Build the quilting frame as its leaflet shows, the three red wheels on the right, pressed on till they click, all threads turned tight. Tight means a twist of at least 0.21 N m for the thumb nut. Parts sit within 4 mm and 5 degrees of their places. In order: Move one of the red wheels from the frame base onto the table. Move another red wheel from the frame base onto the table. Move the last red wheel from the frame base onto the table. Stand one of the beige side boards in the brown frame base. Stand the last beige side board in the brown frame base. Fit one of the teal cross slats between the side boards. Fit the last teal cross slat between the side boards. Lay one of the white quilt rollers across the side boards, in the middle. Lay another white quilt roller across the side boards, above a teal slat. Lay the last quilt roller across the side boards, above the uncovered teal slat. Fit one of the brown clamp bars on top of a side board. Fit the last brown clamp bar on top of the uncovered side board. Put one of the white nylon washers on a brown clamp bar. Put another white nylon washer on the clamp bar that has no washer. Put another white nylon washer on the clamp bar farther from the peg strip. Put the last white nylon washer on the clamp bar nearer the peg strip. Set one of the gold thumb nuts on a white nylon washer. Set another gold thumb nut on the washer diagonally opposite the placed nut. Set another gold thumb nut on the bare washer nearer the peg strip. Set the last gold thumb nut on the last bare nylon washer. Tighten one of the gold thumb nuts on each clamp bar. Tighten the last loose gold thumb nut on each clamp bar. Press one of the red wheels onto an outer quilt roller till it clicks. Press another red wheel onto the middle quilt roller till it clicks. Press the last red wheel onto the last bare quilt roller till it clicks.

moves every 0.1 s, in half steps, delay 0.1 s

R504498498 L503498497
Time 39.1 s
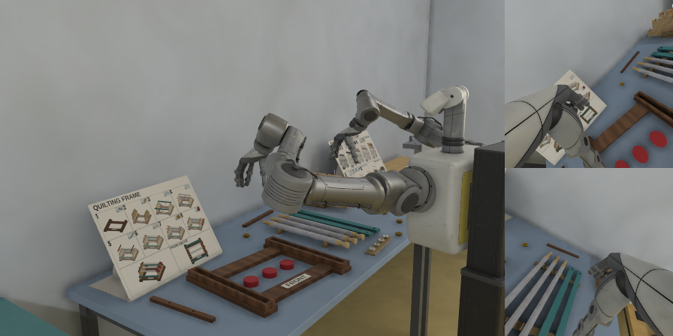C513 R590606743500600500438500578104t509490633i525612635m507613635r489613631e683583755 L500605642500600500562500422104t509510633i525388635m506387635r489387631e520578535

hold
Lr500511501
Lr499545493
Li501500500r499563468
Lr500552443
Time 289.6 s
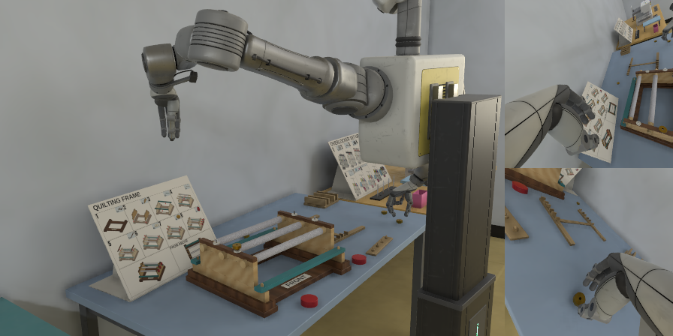C513 R657674766500600500403500526034t514525635i526576636m507576636r489544571e693562703 L443553593500600500509500400029t515472634i525427635m507427635r489427631e485493491

R497498499
hold
hold
hold
R499512498
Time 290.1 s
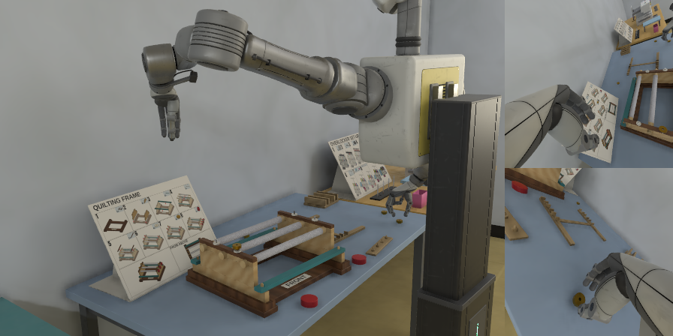C513 R657674766500600500403500526034t514525635i526576636m507576636r489544571e693562703 L442553593500600500509500400029t515472634i525427635m507427635r489427631e485493491

R501526497
R501534497
R502530499
R499518498502500499500
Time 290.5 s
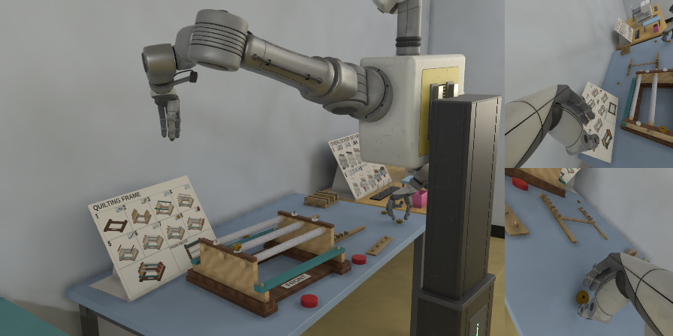C513 R657679766500600499403500526034t514525635i526576636m507576636r489544571e690567702 L443553593500600500509500400029t515472634i525427635m507427635r489427631e485493491

hold
hold
hold
hold
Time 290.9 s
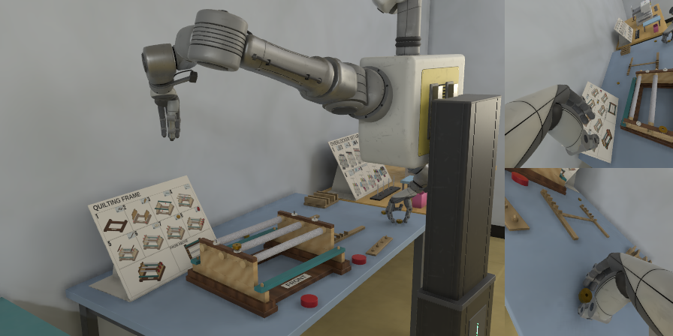C513 R657681766500600500403500526034t514525635i526576636m507576636r489544571e689569702 L442553593500600500509500400029t515472634i525427635m507427635r489427631e485493491

Rt501504500i500496500m500497500
Rt501507500i500493500m500494500
Rt501507500i500493500m500494500
Rt501506500i500493500m500494500
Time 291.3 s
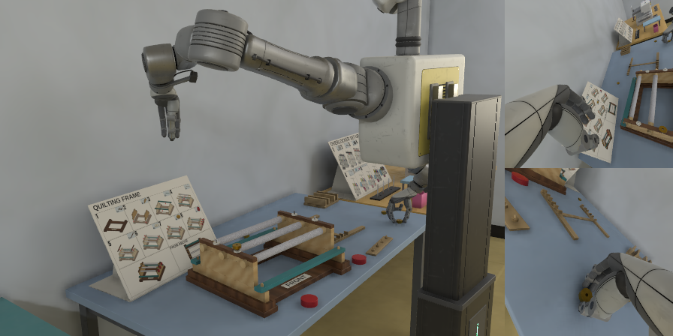C513 R657681766500600500403500526025t515530635i526571636m507572636r489544571e689569702 L442553593500600500509500400029t515472634i525427635m507427635r489427631e485493491

Rt500501499i500498499m500494499
Rt501504499i499496499m500498499
Rt501510497i499495498m499498498r500500499
Rt501512497m499498498r500500497
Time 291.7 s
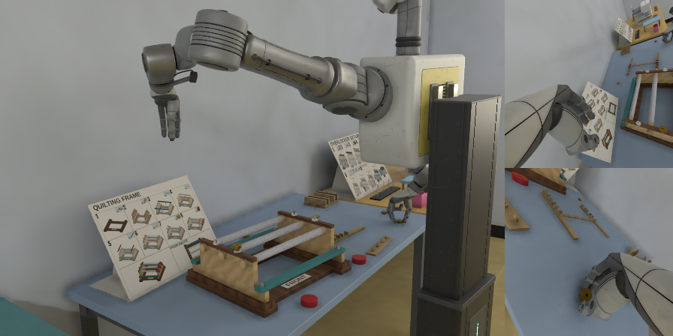C513 R657681766500600500403500526022t515530635i526568636m507568636r489544571e689569702 L443553593500600500509500400029t515472634i525427635m507427635r489427631e485493491

R502496499m500496499
R502480499t501510498i499494499m500496499r500500497
R498460496t501510498r500500497
R485444485500494500500t501510497r500500497e534440508
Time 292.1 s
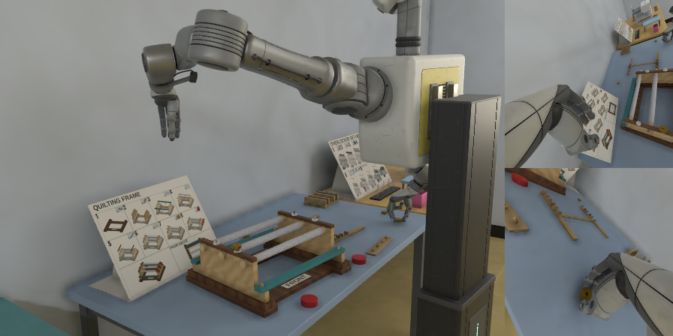C513 R657679766500600500403500526020t516532634i526568636m507569635r489544567e690568702 L442553593500600500509500400029t515472634i525427635m507427635r489427631e485493491

R468438470500488500500t501511497i498493498m500495498r500501497e532430510
R451438451500482500500t501512497r500501497e529426512
R437442437499480503500t501512497i498492497r500501497e522430510
R428448430499478503500t501512497r500501497
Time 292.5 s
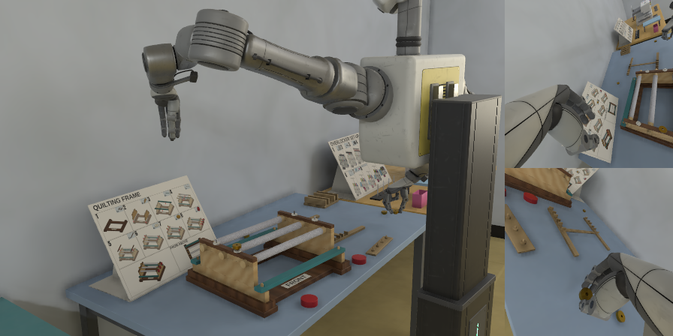C513 R649667759501600501401501517020t516532634i526568636m507569635r489545563e697554704 L443553593500600500509500400029t515472634i525427635m507427635r489427631e485493491

R425452429498478501500t501513497
R424456427498478501500t501513497i499493498r500501498
R424456427498478501500t500513497r500501499
R423458428498478501500t500513496e476456525
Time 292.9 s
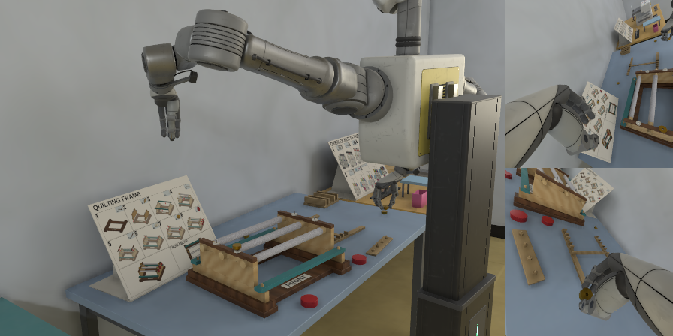C513 R634658744500600500400500501020t516533635i526568636m507568635r489546560e698541707 L442553593500600500509500400029t515472634i525427635m507427635r489427631e485493491

R423460428500478500500t500512496e468458528
R423462428500478500500t500512496e468462526
R422464426498478501500t500512497e467472525
R423462428499478503500t500512497e464482524
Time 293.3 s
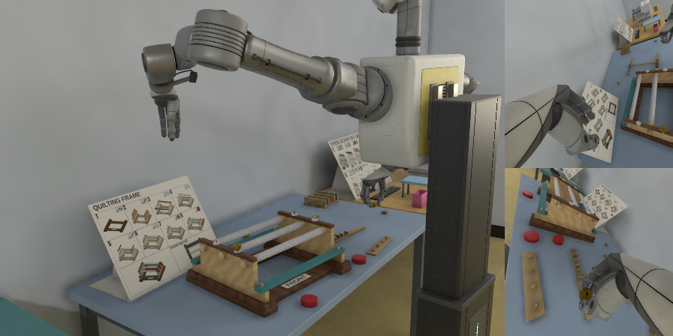C513 R618650730501600501401501485020t516533634i526568636m507568635r489546560e693531712 L442553593500600500509500400029t515472634i525427635m507427635r489427631e485493491

R422464426499478503500t500512497e476502514
R421466425500480500500t500512497e484516509
R421468425500480500500t500512497e480532508
R420468427499480503500t500512497e470534512
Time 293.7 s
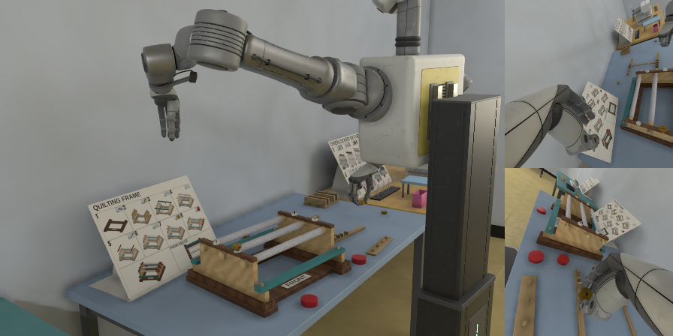C513 R601642715501600500405501470020t516532634i526568636m507568635r489546560e688531715 L442553593500600500509500400029t515472634i525427635m507427635r489427631e485493491

R421468429499478503500t500512497
R420468427501478502500t500512497
R420468427500478500500t500512497
R422472426498478501500t500512497
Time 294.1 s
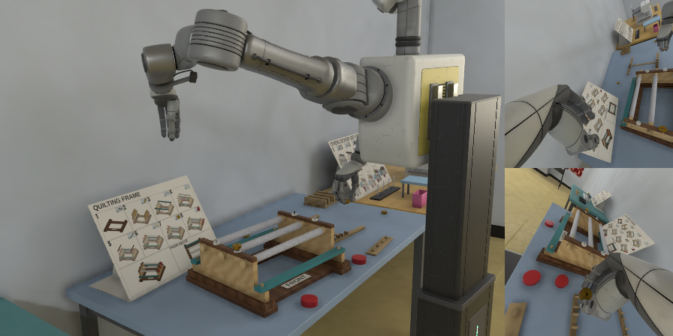C513 R584636700500600501410500456020t516532634i526568636m507568635r489547560e681538718 L442553593500600500509500400029t515472634i525427635m507427635r489427631e485493491

R420472427499478503500t499512497
R421474429499480503500t499512497
R420474427498480501500t499512497
R418480428500478500500t499512497
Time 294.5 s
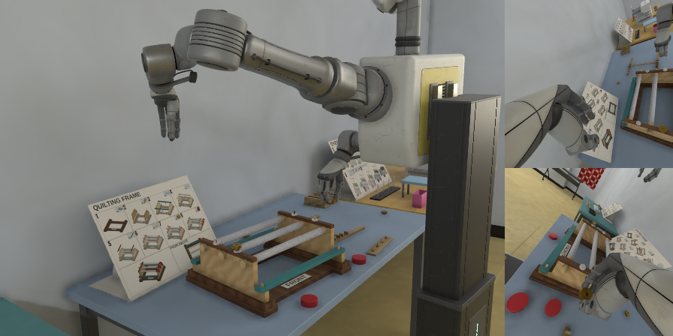C513 R567631685500600500418500442020t516532634i526568636m507568635r489547560e668546721 L442553593500600500509500400029t515472634i525427635m507427635r489427631e485493491

R421486431500478500500t499512497
R434498441500482500500t499512497
R448512452498486501500t499512497
R471526473499492503500t499512497
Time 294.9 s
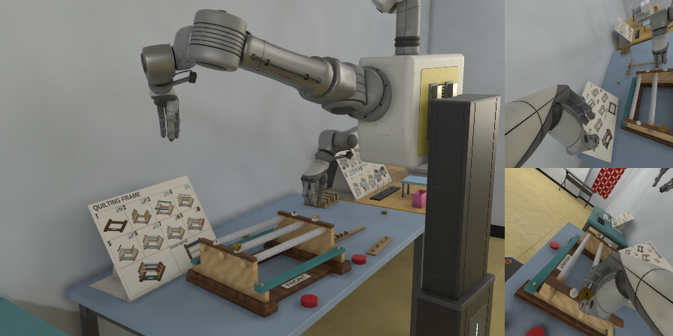C513 R552629671501600500427500431020t516532634i526568636m507568635r489547560e648553723 L442553593500600500509500400029t515472634i525427635m507427635r489427631e485493491

R494532490t499512496
R504522498t499512496
R504508500t499512497
Rt499512497
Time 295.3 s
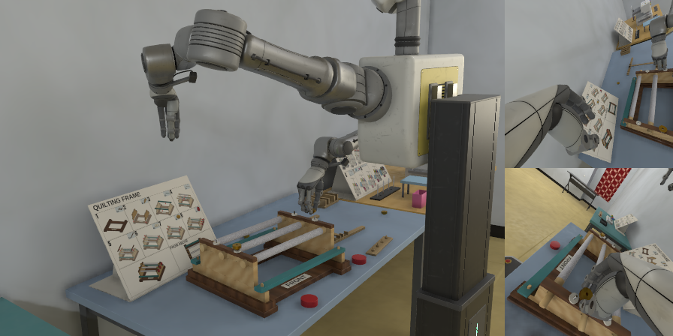C513 R549635669500600500429500429020t516533634i526568636m507568635r489547560e643558722 L442553593500600500509500400029t515472634i525427635m507427635r489427631e485493491

Rt499512497
Rt499512497
Rt498512497
R504498500t498512497
R506498500t498512497
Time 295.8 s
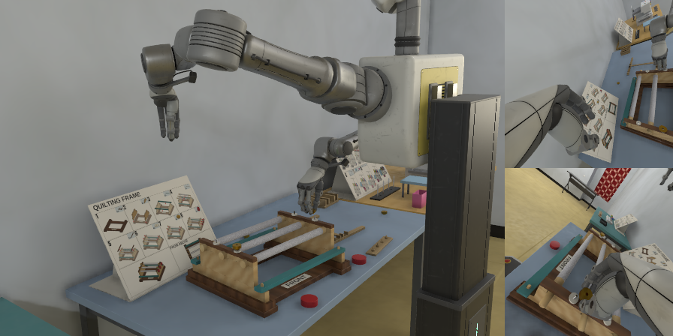C513 R549635669500600500429499430020t516532634i526568636m507568635r489547560e643559722 L442553593500600500509500400029t515472634i525427635m507427635r489427631e485493491

Rt498512497
Rt498512497
Rt498512497
Rt498512497
R507502497502500499500t498512497
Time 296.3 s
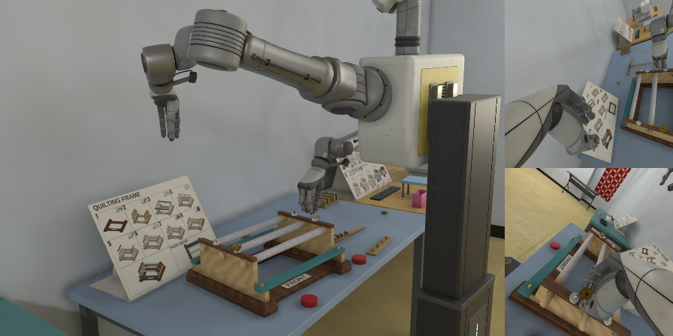C513 R550635669500600500429499430020t516532634i526568636m507568635r489547560e643559722 L442553593500600500509500400029t515472634i525427635m507427635r489427631e485493491

R513506490t498512497
R516508487t498512496
R512508493t498512496
R506510498500498500500t498512497
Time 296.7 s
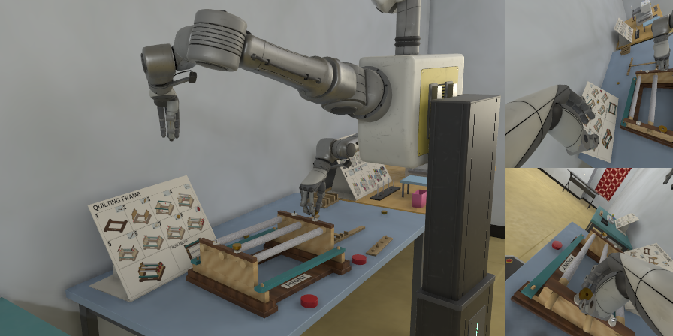C513 R551636667500600500429500430020t516532634i526568636m507568635r489547560e644560721 L442553593500600500509500400029t515472634i525427635m507427635r489427631e485493491

R502514499t498512497
R502514499t498512497
Rt498512497
Rt497512497
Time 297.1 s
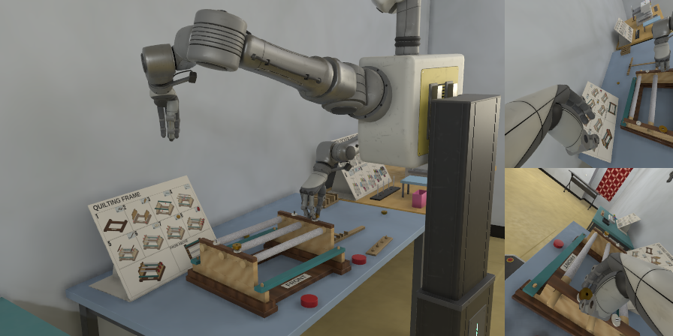C513 R552639667500600500430500429020t516532634i526568636m507568635r489547560e644561720 L442553593500600500509500400029t515472634i525427635m507427635r489427631e485493491

Rt497512497
Rt497512497
Rt499506498i499496499m500498499
Rt500500499i500499500m500499500
Rt500499500i500501500m500501500
hold
Rt500499500i500501500m500501500
Ri500502500m500502500
Rt499496500i500506500m500505500
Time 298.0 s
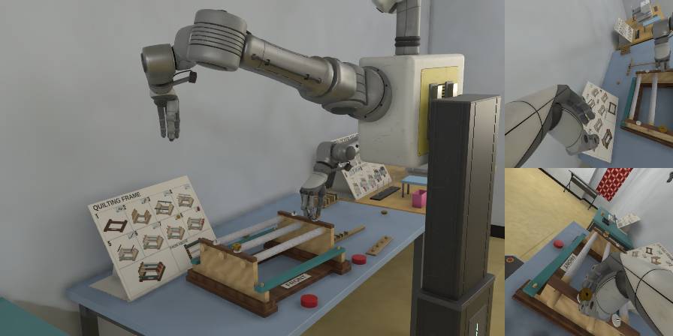C513 R552639667500600500430500429024t515530634i526570636m507570635r489547560e644562720 L442553593500600500509500400029t515472634i525427635m507427635r489427631e485493491

Rt499495500i500507500m500507500r500498505
Rt499496500i500504500m500504500r500497507
R503498501r500497507
R503484501r500499506
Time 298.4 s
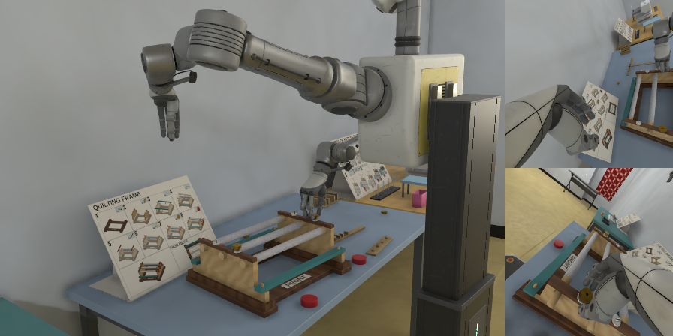C513 R552639667500600500430500429035t514525634i526576636m507576635r489544566e644562720 L442553593500600500509500400029t515472634i525427635m507427635r489427631e485493491

R503466501500502500500
R512458512500508500500
R525462529500516500500t500501500r500500501
R545476551500524500500
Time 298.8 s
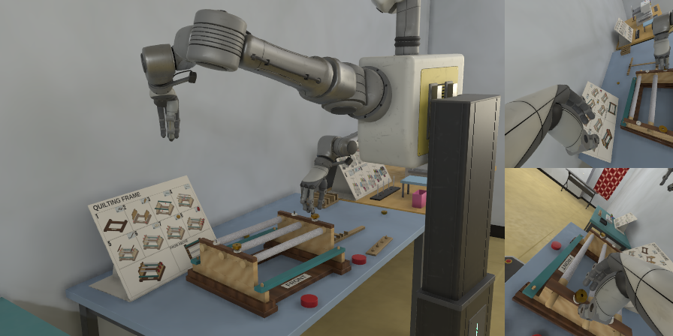C513 R553633669500600500427500432035t514525634i526576636m507576635r489543570e646559722 L442553593500600500509500400029t515472634i525427635m507427635r489427631e485493491

R559490569500532500500
R568502580500536500500
R569510582500538500500
R568514585500538500500
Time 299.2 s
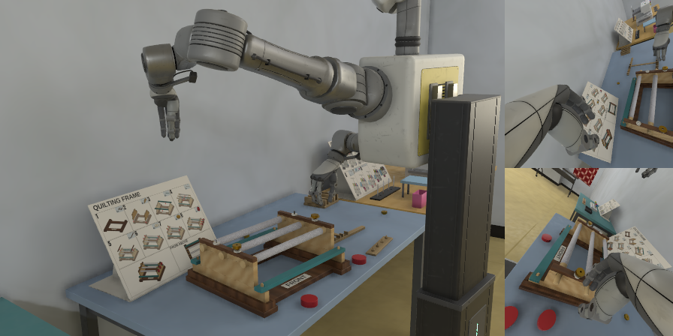C513 R563631681500600500415500448034t515526634i526576636m507576635r489543571e663553721 L442553593500600500509500400029t515472634i525427635m507427635r489427631e485493491

R567514583500538500500
R565516583500536500500
R565518583502536499500
R566520581502538499500
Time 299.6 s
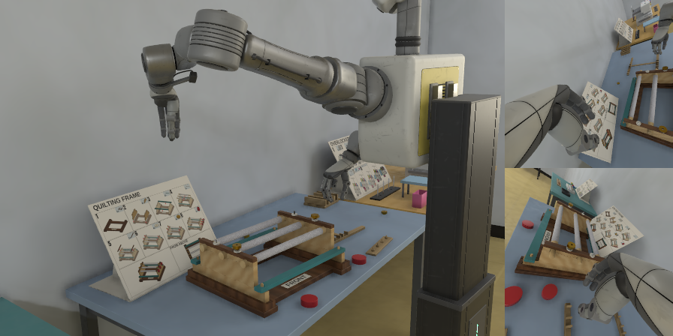C513 R578634701500600499403500476034t515526634i526576636m507576635r489543571e680548716 L442553593500600500509500400029t515472634i525427635m507427635r489427631e485493491

R567520583502538499500
R567520583503538501500
R565522583503538501500
R563522580500538500500
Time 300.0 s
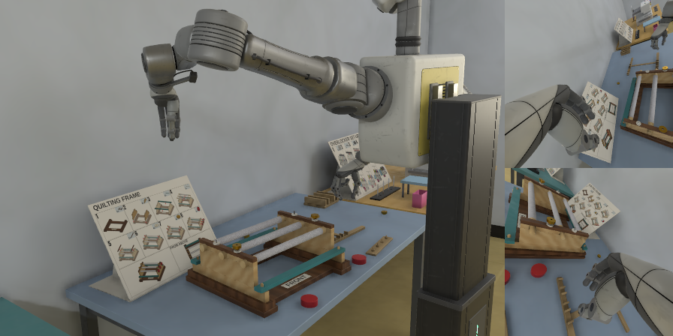C513 R591638719500600500400500503034t515526634i526576636m507576635r489543571e691545711 L442553593500600500509500400029t515472634i525427635m507427635r489427631e485493491

R564522582500538500500
R562522582502538499500
R562524582502538499500
R562524581502536499500
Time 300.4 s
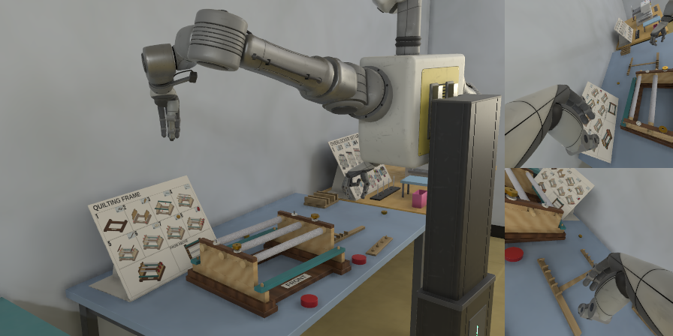C513 R604643736500600499405501530034t515526634i526576636m507576635r489543571e698546706 L442553593500600500509500400029t515472634i525427635m507427635r489427631e485493491

R564526582502538499500
R562526582502538499500
R562526581502538499500
R562526581502538499500
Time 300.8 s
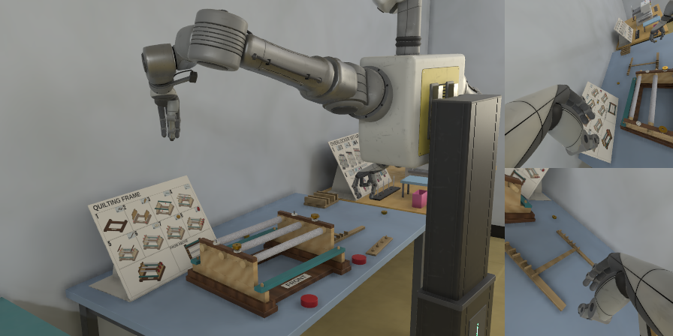C513 R617649754500600498416501554034t515526634i526576636m507576635r489543571e701550702 L442553593500600500509500400029t515472634i525427635m507427635r489427631e485493491

R562528581502538499500
R560528581502538499500
R559530579502538499500e481542497
R557530580504538498500e473544503
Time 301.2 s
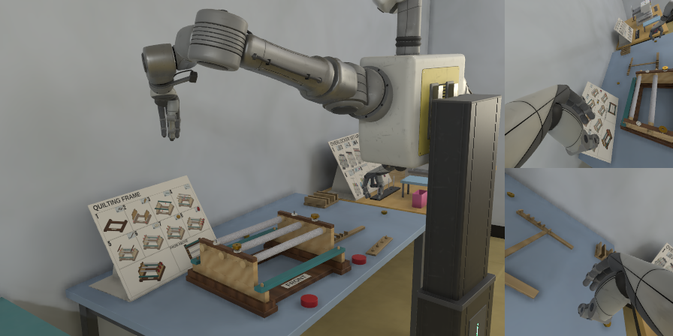C513 R630655771500600498434501575034t515526634i526576636m507576635r489543571e700556701 L442553593500600500509500400029t515472634i525427635m507427635r489427631e485493491

R557534580504538498500
R556536578502538499500
R556540577502538499500
R548544569502536499500
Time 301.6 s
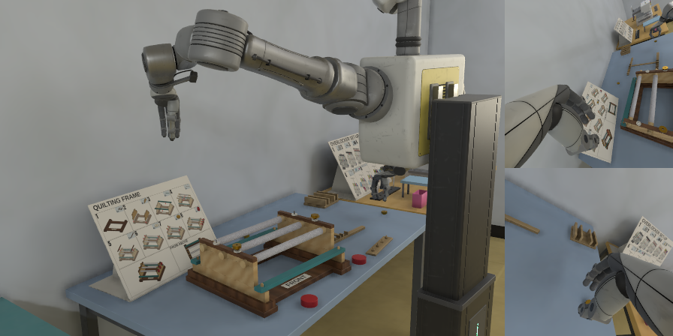C513 R642662789500600498457501590034t515526634i526576636m507576635r489543571e693564702 L442553593500600500509500400029t515472634i525427635m507427635r489427631e485493491

R538550556502530499500
R520548533504520498500
R505542511
R498526501501502497500
